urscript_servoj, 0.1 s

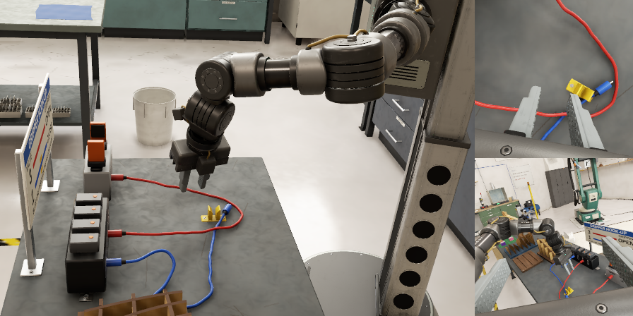R joints 114 26 -72 144 -32 -33 -44, 330 81 531, 24 97 -7, 97 -24 3, 110. L joints 110 78 -124 94 -61 14 -125, 462 541 112, 19 -25 -95, -80 -60 0, 32. Torso joints 732. Camera 209 1582 766, 13 -87 -48, -98 -19 8
servoj([1.9897, 0.4605, -1.2572, 2.5106, -0.5638, -0.5712, -0.7665]) # right
rq_move(0) # right
servoj([1.9260, 1.3543, -2.1568, 1.6488, -1.0628, 0.2469, -2.1770]) # left
rq_move(181) # left
set_torso([0.732])

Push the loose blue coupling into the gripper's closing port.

servoj([1.9913, 0.4600, -1.2575, 2.5112, -0.5645, -0.5720, -0.7646]) # right
servoj([1.9298, 1.3607, -2.1593, 1.7209, -1.1021, 0.2745, -2.3729]) # left
